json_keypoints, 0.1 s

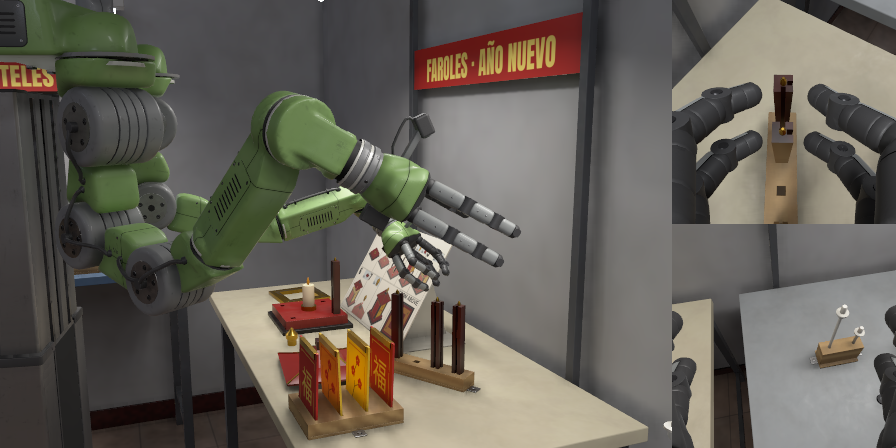R 544 -450 438, 87 0 -50, 0 -100 1, 126, tips 18 -74 147, 18 74 147, -18 74 147, -18 -74 147. L 672 118 231, 52 -56 -64, -74 -67 0, 29, tips 18 23 147, 18 -22 147, -18 -23 146, -18 23 147. Base. Camera 267 -1170 576, 15 98 -17, 99 -15 -2
{"right": {"points": [440.6, -449.6, 498.1, 544.3, -376.7, 437.5, 544.6, -522.7, 438.3], "thumb": [18.4, -73.8, 146.7], "index": [18.4, 73.7, 146.7], "middle": [-18.4, 73.7, 146.7], "ring": [-18.4, -73.7, 146.7]}, "left": {"points": [610.2, 186.1, 308.3, 654.0, 101.8, 231.0, 690.3, 134.7, 231.2], "thumb": [18.4, 22.5, 146.9], "index": [18.4, -22.4, 146.8], "middle": [-18.4, -23.0, 146.3], "ring": [-18.4, 22.7, 146.6]}, "base": [0.0, 0.0, 0.000]}

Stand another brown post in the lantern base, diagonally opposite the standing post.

{"right": {"points": [441.2, -449.6, 497.8, 544.9, -376.6, 437.3, 545.2, -522.7, 438.0], "index": [18.4, 73.6, 146.7], "middle": [-18.4, 73.6, 146.7]}, "left": {"points": [612.4, 183.6, 300.5, 656.3, 99.4, 223.2, 692.5, 132.3, 223.4], "thumb": [18.4, 22.6, 146.9], "index": [18.4, -22.5, 146.7], "middle": [-18.4, -23.1, 146.3], "ring": [-18.4, 22.8, 146.6]}}
